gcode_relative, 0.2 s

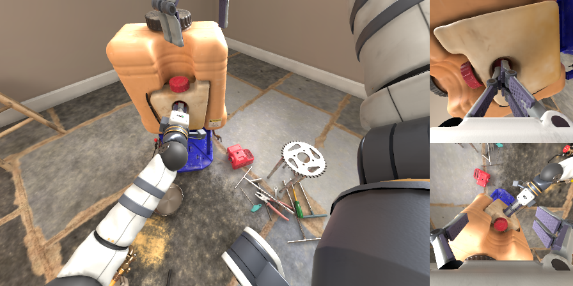R 503 -285 641, 0 0 -100, 0 100 0, 120. L 599 -252 414, 76 -62 -19, 10 40 -91, 0. Camera 234 -52 746, 42 -42 -81, -71 -70 0

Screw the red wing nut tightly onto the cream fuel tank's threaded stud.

T2 G91 G1 X3.6 Y-1.1 Z-0.2 A-9.6 B8.6 C1.6 S0.0
